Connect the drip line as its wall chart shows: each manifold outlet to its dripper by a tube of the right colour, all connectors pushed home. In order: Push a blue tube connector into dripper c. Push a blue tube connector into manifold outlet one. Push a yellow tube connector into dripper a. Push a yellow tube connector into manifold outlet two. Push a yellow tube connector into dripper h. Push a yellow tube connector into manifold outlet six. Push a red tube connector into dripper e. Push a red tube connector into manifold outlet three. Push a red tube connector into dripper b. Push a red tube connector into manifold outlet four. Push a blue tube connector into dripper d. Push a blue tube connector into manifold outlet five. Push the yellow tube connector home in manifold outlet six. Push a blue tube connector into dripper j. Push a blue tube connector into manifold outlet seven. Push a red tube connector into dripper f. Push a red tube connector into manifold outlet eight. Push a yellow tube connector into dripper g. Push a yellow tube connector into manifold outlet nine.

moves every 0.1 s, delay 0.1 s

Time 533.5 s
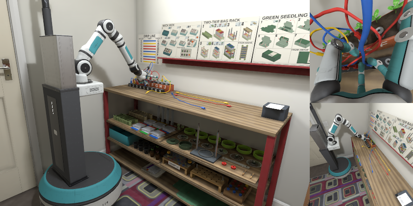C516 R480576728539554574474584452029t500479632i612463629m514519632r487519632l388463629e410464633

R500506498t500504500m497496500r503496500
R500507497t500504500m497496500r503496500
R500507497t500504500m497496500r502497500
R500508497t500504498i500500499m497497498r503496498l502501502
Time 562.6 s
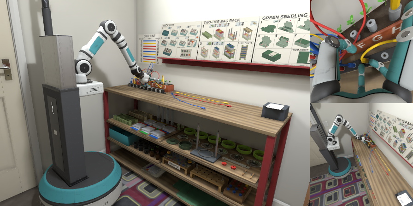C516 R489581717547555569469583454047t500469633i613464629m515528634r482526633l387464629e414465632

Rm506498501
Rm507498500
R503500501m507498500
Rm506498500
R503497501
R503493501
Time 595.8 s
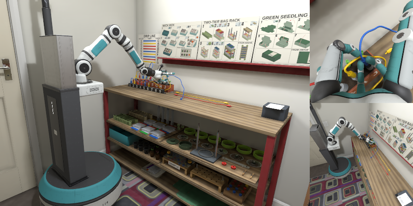C516 R530567704587533537477593471020t500481633i613463629m513513632r488513632l387464629e422473635

R501508496r527504488
R500508495r527505488
R499507496
R499507498t500500499m471498479r527507489
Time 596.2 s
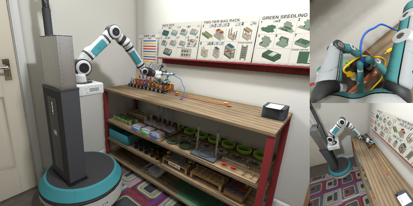C516 R531567703587534537477593470019t500481633i613463629m512512631r488511631l387464629e422473635

Rm471498480r526507490
R498506498r526508491
Rm471499481
hold
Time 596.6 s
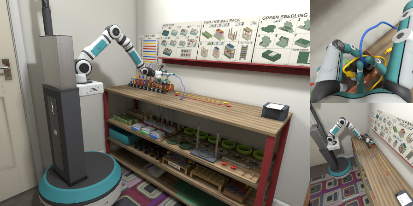C516 R531567703587534537477593470019t500481632i613463629m512511631r488511631l387464629e422473635

Rm471500482r526509492
Rr525510492
Rm472500483r525510493
Rm472501483r525511493
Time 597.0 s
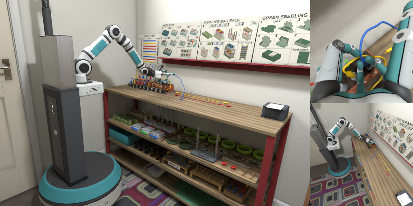C516 R531567703587534537477593470019t500481632i613463629m512512631r488511631l387464629e422473635

Rt500501501
Rm472501484r525511494
Rt500500501m472502484r525512494
hold
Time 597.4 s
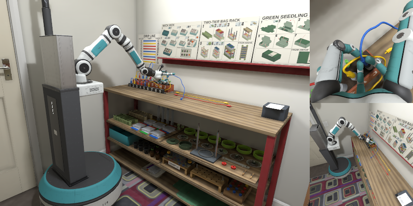C516 R531567703587534537477593470019t500482633i613463629m512512631r488511631l387464629e422473635

Rm472502484r524512494
Rm472502485r524513495
Rt500499500m473503485r524514495
R499505498t500495500m475507486r521518495
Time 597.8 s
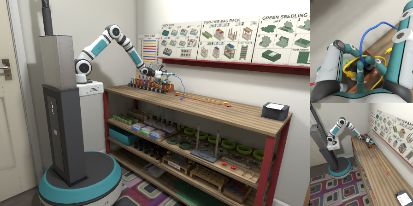C516 R531567703587534537477593470019t500482633i613463629m512512631r488512631l387464629e422473635

R499503498t500490500m477511487r518522496
R499502497t500486500m480514488r515526496
R499503497t500488500m483515490r514525497
R499505497t500495500m485512491r514522496
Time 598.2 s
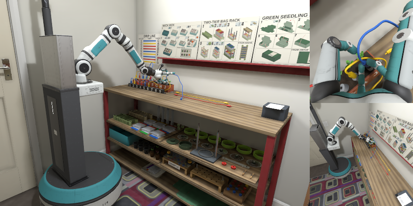C516 R531565704587533537477593470042t500468633i613463629m511523629r485526631l387464629e422472634

Rt500501500m486510493
R497507496t500502500m487507495r515515497
Rm488506496r516513497
R497507496m488505497r515511497
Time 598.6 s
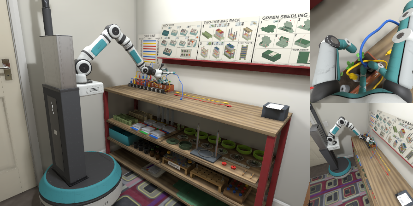C516 R531565704587533537477593471050t500468633i613463629m511529628r485532631l387464629e421472634

R497507496m489504498r515510497
Rm489503499r514509498
Rm490502499r514508498
Rm491501499r513507498
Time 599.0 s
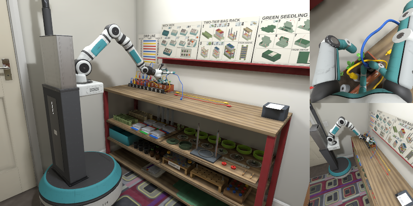C516 R531565704587533537477593471050t500468633i613463629m512530630r486531633l387464629e421472634

R498506496m492501499r512507498
Rm492500499r511506497
Rm493500499r510506497
Rm494499499r510505497
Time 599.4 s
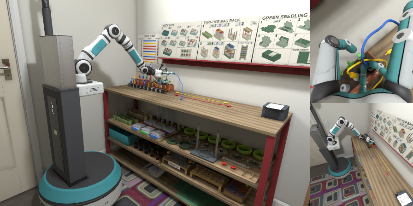C516 R531565704587534537477593470049t500468633i613463629m512530632r487530633l387464629e421472634

Rm495499500r509504498
Rr508504498
Rm496499500r507504498
Rm497499500
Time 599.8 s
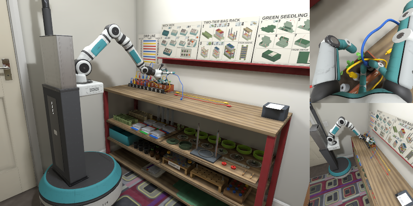C516 R530565704586534537477593470047t500468633i613463629m512528632r487529633l387464629e421472634

Rm498499500r506503497
Rm499499500r505503497
Rm500499500
Rr504503498
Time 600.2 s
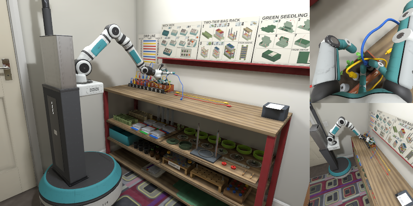C516 R530565704586534537476593470046t500468633i613463629m513527632r486528632l387464629e421472634

Rm499501501r503502499
Rm500501501r503502499
Rm501501501r502501499
Rr502501499
Rm502501501r501501499
Rm502500500
Rm504499500r500500499
hold
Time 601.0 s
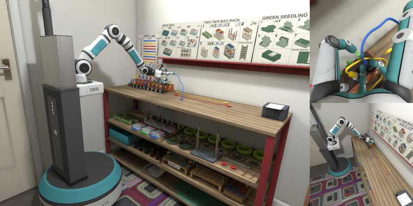C516 R530566703586534537476592470047t500468633i613463629m516527633r485528632l387464629e421472634

R500501497m502499500r499500500
Rr499499500
Rr499499500
Rr498498501
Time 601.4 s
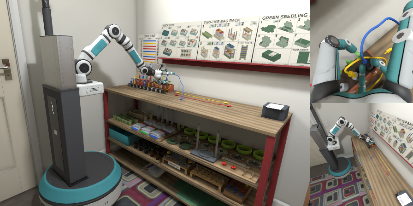C516 R530566703586534537476592470047t500468633i613463629m518526633r484527632l387464629e421472634

hold
hold
R502498498501501503500
R503496498502502507500
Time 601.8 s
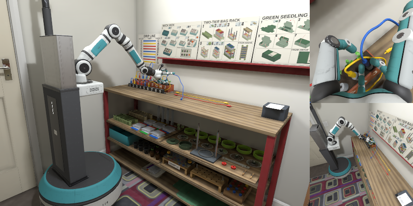C516 R530566703586534537476592470047t500468633i613463629m518526633r482525633l387464629e421472634

R504493498502504512500
R504492498503505515500
R503491498503504514500
R503493498502503511500t500501500m499498500r501498500
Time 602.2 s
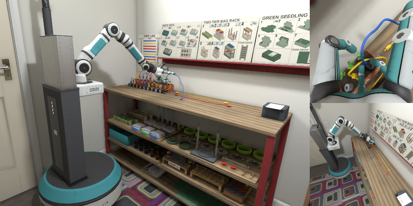C516 R532563703581548534458587476047t500468633i613463629m518526633r482525633l387464629e419469631

R502497498501501507500t500504500m497496500r503496500
R500500498501500503500t500508500m497496500r503496500
Rt500508500m497496500r503496500
R500502498m497496500r503495500
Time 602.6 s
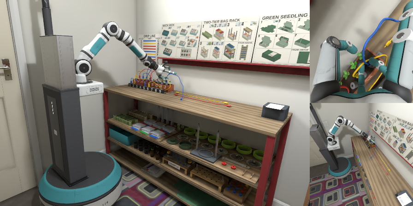C516 R532561703577555533450584478037t500474633i613463629m516522633r484522633l387464629e419468630

R500503498t500502499m499498499r502498499
Rt500505497i498501502m497496497r504495497l502501502
R499504497t500502500i500501500m498498500r502497499l500500499
R499506497t500503501m497496501r503496500
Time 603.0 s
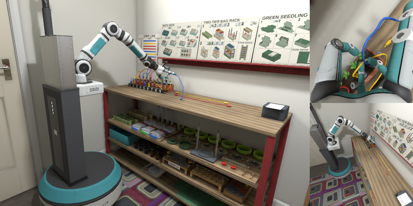C516 R532562703577555533450584478027t500480631i612463630m513518631r487518632l388464630e419468631

R498508497t500503502i501500499
R498509497t500504500i501499499m497496500r503496500l499499499
R499509497t500504500m497496500r503496500
R499508498t500501499m499499499r501499499
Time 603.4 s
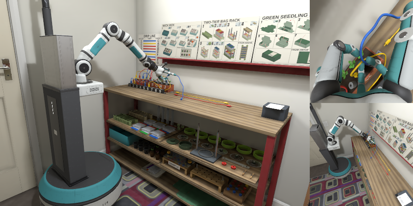C516 R531564703577555533450584478021t500483633i613464629m511515633r489515633l388464629e419469631

R499509498t500506496i497501502m496496497r504497497l502501502
R499510498t500510493i494502505m493494494r507495494l505502504
R499511498i494502505m493496496l506502505
R500511499t500504498i494502505m494500499r505500499l506502505
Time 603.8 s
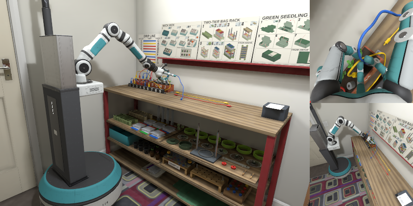C516 R531566703577554533450584478008t500489629i610464632m511507629r490508629l389464631e420470632

R500512499t500500501i494502505m496503501r502503502l506502505
R499514498i494502505m496504502r502503503l506502504
R499515498t500500501i494502504r502504503l506502504
R500512498i494502504l506502504
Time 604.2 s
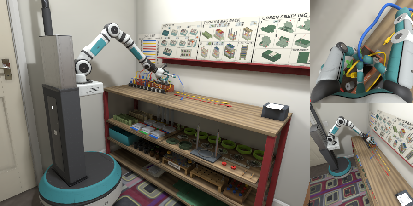C516 R531568703577554533450584478006t500489629i602467638m510504628r491505627l398467637e421471632

Ri494502504l505502504
Rt500500501i494502504m497506503r502505504l505502503
Ri496501502r502506504l505502503
Ri499500500
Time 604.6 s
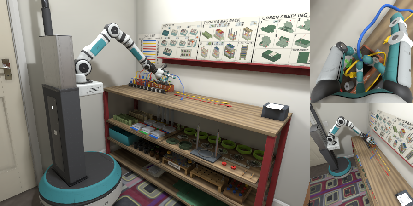C516 R531569703577554533450584479006t500488630i595469643m510504627r491504627l404469641e421471633

Ri501500499m497507504l501500501
Rl498499499
Ri502499499m499506504r501506504
R500508498t500496501i506498496m501509505r499509505l494498496
R500506498t500489502i513496491m505515506r495515506l489496492
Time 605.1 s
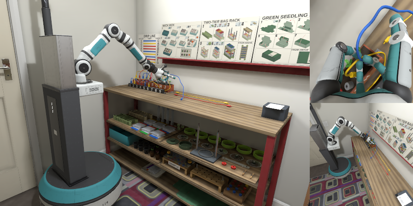C516 R531569703577554533450584478007t500487631i597468641m510504627r491504627l403469641e421471633

R501503498t500485502i513496491m506517505r493513505l487496491
R501500498t500488501i511496491m506517505r493515505l490497493
R501497498i507498494m504515503r495514503l493498495
R499495498i503499497m502506501r498508501l495499496
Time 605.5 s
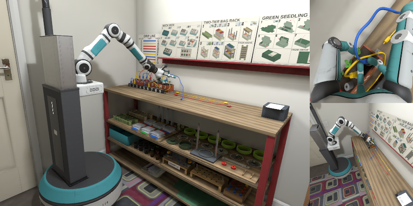C516 R531568703577555533450584478039t500472633i610464632m517522632r483521632l390464631e421470632

R499497498i504499496r500503500
R499498498i503499497
R498497496
R495497495
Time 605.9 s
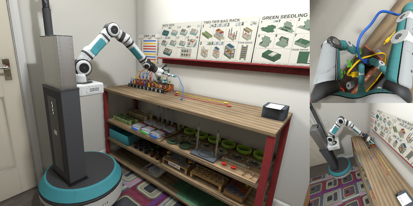C516 R530567703577555533450584478043t500471633i611464631m517524633r483524633l387464629e420469632

R491496493
R486496490
R482493484
R478491477
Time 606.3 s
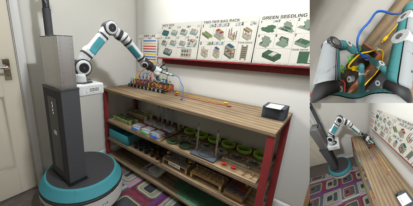C516 R524564699577555533450584478043t500471633i612464630m517524633r483524633l387464629e415465629

R475488471
R473487467
R472487466501501500500
R474487467503503501500
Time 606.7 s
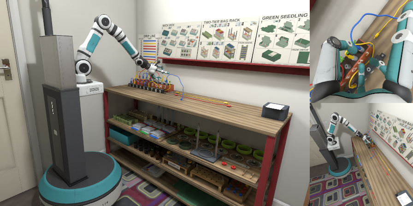C516 R512557687577554533450584479043t500471633i612464630m517524633r483524633l387464629e404456619

R480488471508507504500
R487490476513512506500
R495494481518517508500
R501496485521521509500t500501500i501500499m499499500r501499500
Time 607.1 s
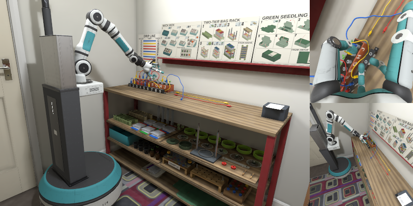C516 R505552677579554530442582504043t500471633i612464630m517524633r483524633l387464629e395451612

R505497485522522509500i502499498
R507498485523523509500m499499500
R509499484523523509500i502499498
R510500484523523508500
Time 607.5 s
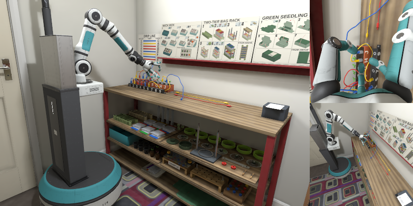C516 R508551671580556522442564551040t500472633i613463629m516523633r484523632l387464629e395451611

R511500484522523507500
R512501484522524507500
R512502483522524506500
R513502483522524505500
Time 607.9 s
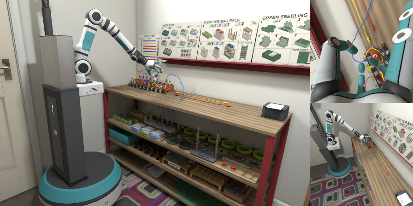C516 R513551664581558512462535586040t500472633i613463629m516523633r484523632l387464629e396451612

R514501484522525504500
R514503484521525504500
R514503484521525504500
R514503484521525503500
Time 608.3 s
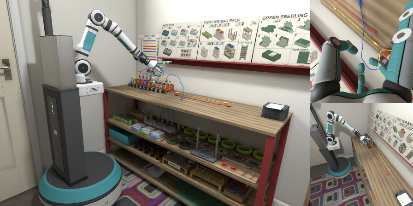C516 R518551657580560501497502600040t500472633i613463629m516523633r484523632l387464629e400453613

R515503484521526503500
R515504484520526502500
R515504484519526502500
R515504485519527502500
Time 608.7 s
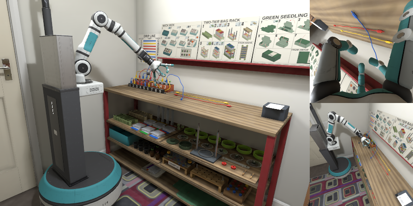C516 R525553650576564489536473589040t500472633i613463629m516523633r484523632l387464629e405455614

R515504485519527501500
R515505485519527500500
R515505485518528500500
R515505486518528501500
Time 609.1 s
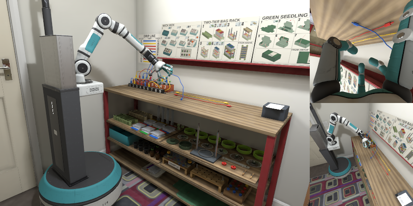C516 R530554644570568479564453561040t500472633i613463629m516523633r484523632l387464629e410457616

R515505486518528501500
R515505485517528500500
R515505486516528500500
R515506486516529501500
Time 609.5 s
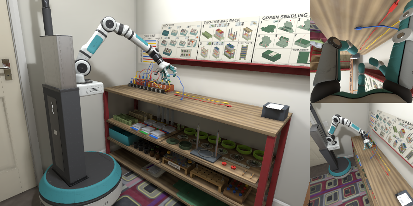C516 R537557638557576469581443509040t500472633i613463629m516523633r484523632l387464629e420463617

R515506486517529501500
R515507486517529501500
R514507486516529501500
R514507487515529502500
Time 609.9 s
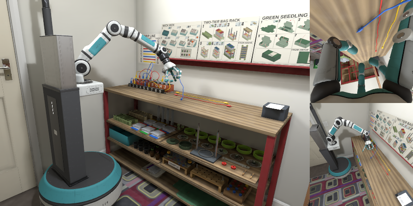C516 R542560632542585468574448458040t500472633i613463629m516523633r484523632l387464629e429470617

R514507487516528503500
R514508487516528503500
R513509488516529504500
R512510489516529505500
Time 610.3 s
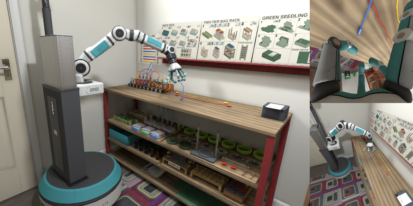C516 R547563627524594475549466420040t500472633i613463629m516523633r484523632l387464629e439479614

R511511489516528506500
R510512490516527506500
R508512491516526507500
R507511493515524507500
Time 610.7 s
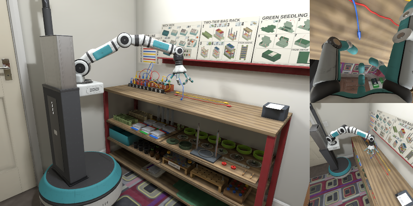C516 R551567624510599489517487402040t500472633i613463629m516523633r484523632l387464629e446488611

R505509495511518506500
R503507497507511505500
R501504498504505502500
hold
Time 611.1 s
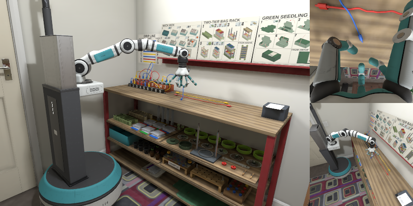C516 R552571623501600503493503400040t500472633i613463629m516523633r484523632l387464629e452498606

hold
hold
hold
hold
R501506501
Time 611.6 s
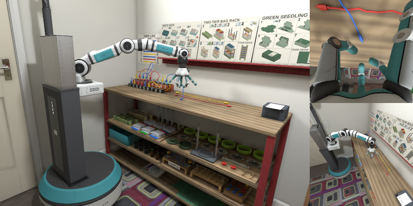C516 R552571623501600503493503400040t500472633i613463629m516523633r484523632l387464629e452498606

R502512503500499501500
R503521507499499501500
R504527510499499500500
R503530512499498501500
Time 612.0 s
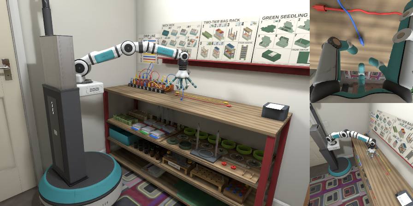C516 R553579626500600502495502400040t500472633i613463629m516523633r484523632l387464629e454503608

R503528510
R503522508499499500500
R503514505
R502508502
